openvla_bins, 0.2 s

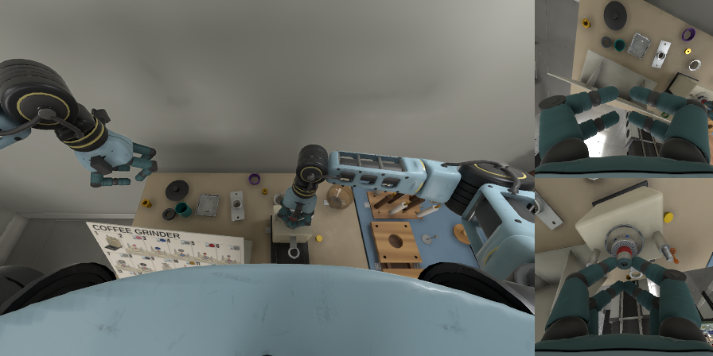R 78 122 590, -9 69 72, 96 26 -13, 15, tips 18 -15 131, 19 17 131, -19 6 128, -19 -6 128. L -299 -4 452, 0 47 88, 94 -30 16, 11, tips 19 14 109, 19 -13 109, -19 -13 109, -19 13 109. Base. Head 0 62. Camera 1524, 0 -47 -88

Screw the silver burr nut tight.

125 124 129 116 158 208 1 128 128 128 128 128 128 128 128 128 128 128 128 128 128 128 128 128 128 25 128 128 128 128 128 128 128 128 128 128 128 128 128 128 128 128 128
